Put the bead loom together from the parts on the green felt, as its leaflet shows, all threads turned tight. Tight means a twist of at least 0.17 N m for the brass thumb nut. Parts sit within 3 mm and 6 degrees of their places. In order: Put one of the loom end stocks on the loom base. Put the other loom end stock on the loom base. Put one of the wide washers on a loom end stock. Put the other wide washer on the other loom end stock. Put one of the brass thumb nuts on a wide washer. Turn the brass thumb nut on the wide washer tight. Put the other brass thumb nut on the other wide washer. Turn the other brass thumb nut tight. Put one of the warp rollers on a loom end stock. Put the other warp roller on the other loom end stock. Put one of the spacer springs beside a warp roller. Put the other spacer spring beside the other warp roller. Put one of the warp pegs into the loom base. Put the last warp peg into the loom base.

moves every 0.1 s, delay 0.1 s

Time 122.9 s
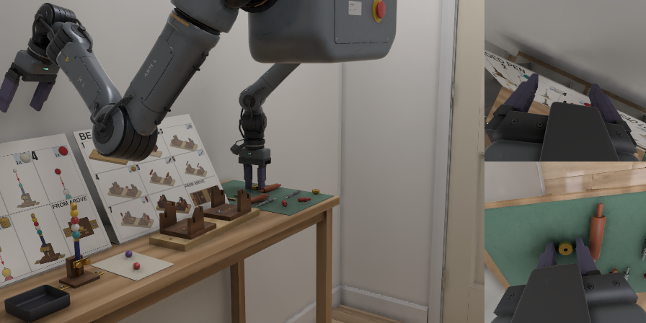C512 R507614705500600500584500446038e553494673 L372532575449585513538509592094e446537510

hold
hold
hold
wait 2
R499488498
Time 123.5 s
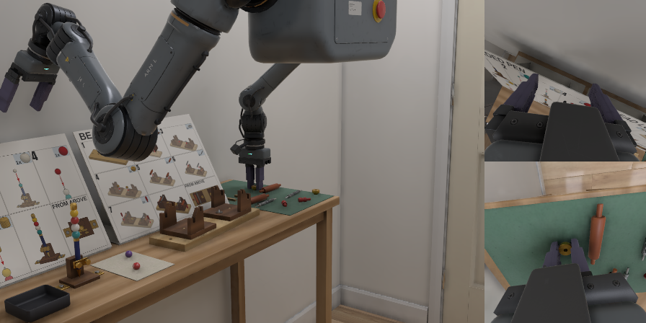C512 R507614705500600500584500446023e553494673 L372532575449585513538509592094e446537510

R499474496500499500500
R497464490500497500500
R495461480500494500500e515471509
R492463471500492499500
